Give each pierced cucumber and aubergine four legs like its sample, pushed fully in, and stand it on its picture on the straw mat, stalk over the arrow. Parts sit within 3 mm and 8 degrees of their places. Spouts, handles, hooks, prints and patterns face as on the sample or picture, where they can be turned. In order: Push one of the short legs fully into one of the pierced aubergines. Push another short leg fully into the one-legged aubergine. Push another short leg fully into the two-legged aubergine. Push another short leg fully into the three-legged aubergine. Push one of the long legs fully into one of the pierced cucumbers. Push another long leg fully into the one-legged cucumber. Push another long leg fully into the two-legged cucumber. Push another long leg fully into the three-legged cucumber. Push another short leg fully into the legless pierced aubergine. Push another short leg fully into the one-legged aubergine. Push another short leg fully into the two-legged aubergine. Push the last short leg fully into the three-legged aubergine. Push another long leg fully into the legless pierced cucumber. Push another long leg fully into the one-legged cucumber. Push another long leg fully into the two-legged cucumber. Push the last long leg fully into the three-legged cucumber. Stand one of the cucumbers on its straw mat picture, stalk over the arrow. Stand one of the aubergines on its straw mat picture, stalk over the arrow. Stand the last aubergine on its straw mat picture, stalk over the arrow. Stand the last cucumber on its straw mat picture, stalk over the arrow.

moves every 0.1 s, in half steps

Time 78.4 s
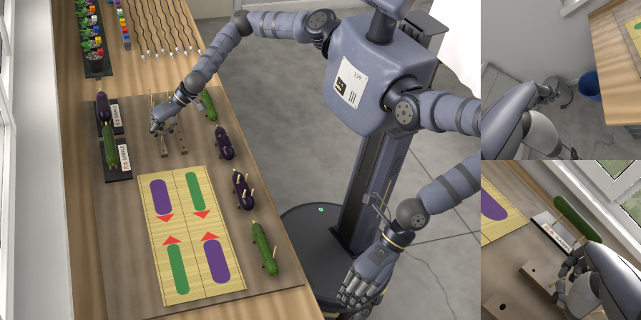C544 R455806594486599494413485453000t518537606i519555608m506543574r490540566l479539560e521740676 L591767425500600500576500565096t515512623i521394624m504394625r487393622l472396602e671675467

Rt500498500i500499500
Rt500500499i500500499m500500498r500500499l500500499
Rr500500498l500500498
Rt500502500i500499499m500500497r500500497l500500497
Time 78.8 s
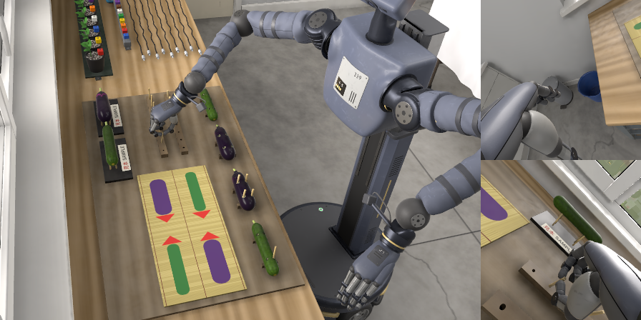C544 R455806594486599494413485453000t518536605i519554607m506543572r490540565l478539558e521740676 L591767425500600500576500565096t515512623i521394624m504394625r487393622l472396602e671675467

Rm500500497
Rr500501498
hold
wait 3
R500494500
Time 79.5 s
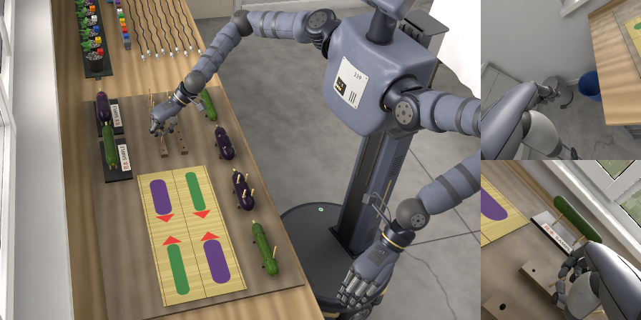C544 R455806594486599494413485453000t518536606i519554607m506543570r490541562l478539556e521740676 L591767425500600500576500565096t515512623i521394624m504394625r487393622l472396602e671675467

R502484501
R504470500500498500500
R508460497500494500500
R517452488501488498500t500501499e498472510
